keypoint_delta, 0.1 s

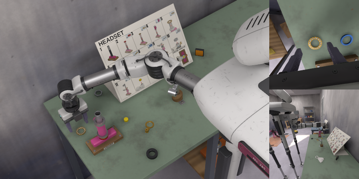R -359 1347 1017, 0 100 0, 83 -1 56, 65. Base. Camera 1398, -7 75 66, 100 9 0

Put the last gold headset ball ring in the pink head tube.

R501519500500499501500500501 B500500500
